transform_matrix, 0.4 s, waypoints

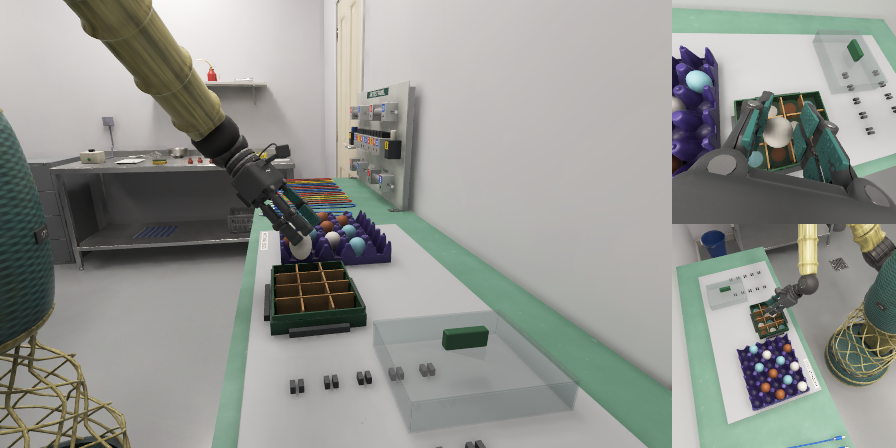R 692 -259 154, 59 -38 -71, -58 -81 -4, 38. Base. Camera 521 -870 355, 35 89 -30, 93 -36 0
matrix: 0.562 -0.581 0.588 0.692 -0.438 -0.813 -0.384 -0.259 0.701 -0.041 -0.712 0.154; gripper: 0.038
base: 0.000 0.000 0.000

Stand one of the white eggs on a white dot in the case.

matrix: 0.390 -0.795 0.465 0.645 -0.593 -0.603 -0.534 -0.345 0.704 -0.067 -0.707 0.140; gripper: 0.036
